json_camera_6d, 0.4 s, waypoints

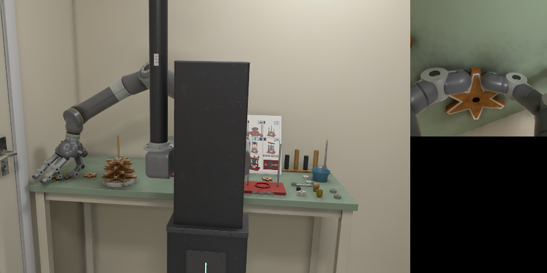R -610 181 1514, -22 96 15, -56 0 -83, 10, tips 0 -20 158, 30 121 160, 0 13 161, -30 122 159. Base. Camera 491, 2 -98 -19
{"arm": {"position": [-0.610, 0.181, 1.514], "rotation": [0.802, 0.267, -0.535, -0.556, 0.003, -0.831], "gripper": 0.010, "thumb": [0.000, -0.020, 0.158], "index": [0.030, 0.121, 0.160], "middle": [0.000, 0.013, 0.161], "ring": [-0.030, 0.122, 0.159]}, "base": [0.000, 0.000, 0.000]}

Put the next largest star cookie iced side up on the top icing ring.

{"arm": {"position": [-0.587, 0.137, 1.503], "rotation": [0.806, 0.267, -0.528, -0.549, 0.005, -0.836], "gripper": 0.000, "thumb": [0.000, -0.013, 0.155], "index": [0.030, 0.109, 0.169], "middle": [0.000, 0.003, 0.156], "ring": [-0.030, 0.109, 0.169]}, "base": [0.000, 0.000, 0.000]}
